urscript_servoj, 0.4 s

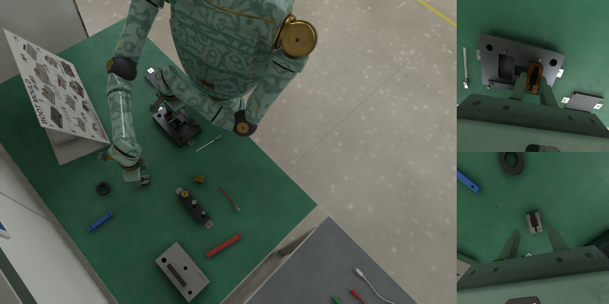R joints 60 1 -52 56 81 -117 -45, 551 -53 80, -1 1 -100, -82 -57 1, 54. L joints 45 -3 -80 100 91 -135 -58, 269 -88 66, 0 0 -100, -34 -94 0, 26. Torso joints 370. Base. Camera 810 312 1162, -41 -11 -90, -45 89 10
servoj([1.0538, 0.0260, -0.9161, 0.9856, 1.4178, -2.0445, -0.7814]) # right
rq_move(131) # right
servoj([0.7859, -0.0568, -1.4008, 1.7469, 1.5902, -2.3617, -1.0138]) # left
rq_move(195) # left
set_torso([0.370])
set_base([0.000, 0.000, 0.0000])

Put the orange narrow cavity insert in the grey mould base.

servoj([0.7657, -0.0531, -1.4100, 1.7422, 1.5407, -2.3388, -1.0449]) # left
rq_move(220) # left
